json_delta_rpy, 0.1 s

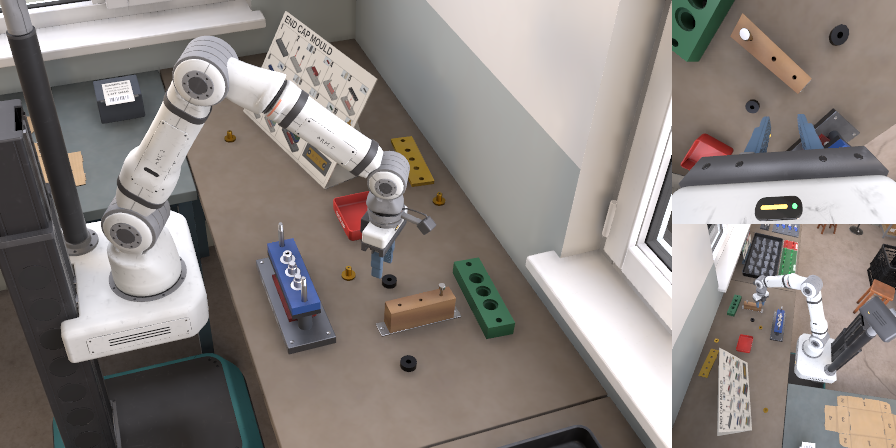R 510 -230 873, -1 2 -100, -70 -72 0, 38. Base. Camera 69 -1370 2015, 22 73 -65, 96 -29 0

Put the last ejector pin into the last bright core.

{"arm": {"position": {"x": 21.2, "y": -9.1, "z": -2.3}}}
